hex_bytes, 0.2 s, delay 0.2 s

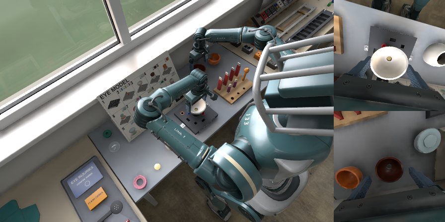R 112 890 853, 0 100 -1, -76 -1 -65, 104. L 74 861 553, 0 100 0, -76 0 -65, 95. Base. Camera 970, -8 85 52, 100 9 0

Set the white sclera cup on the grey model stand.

8008008008008008000E68007FF83580080080037D800800800
